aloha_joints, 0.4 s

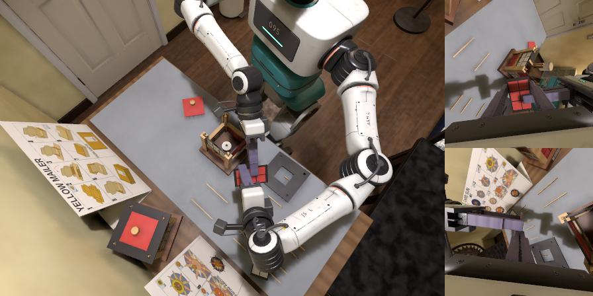R joints 107 -11 -94 79 -96 47 127, 438 304 231, 31 64 -70, -32 -63 -71, 3. L joints 97 51 -90 55 -45 111 -11, 476 304 223, -32 -63 -71, -32 -63 71, 59. Torso joints 374. Base. Camera 601 396 894, -18 -29 -94, -83 56 -1
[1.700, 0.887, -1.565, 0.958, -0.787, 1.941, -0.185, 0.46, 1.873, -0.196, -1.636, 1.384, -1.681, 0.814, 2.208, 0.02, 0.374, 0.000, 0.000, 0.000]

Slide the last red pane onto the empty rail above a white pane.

[1.709, 0.884, -1.565, 0.940, -0.799, 1.953, -0.201, 0.57, 1.878, -0.201, -1.636, 1.382, -1.679, 0.823, 2.207, 0.00, 0.374, 0.000, 0.000, 0.000]
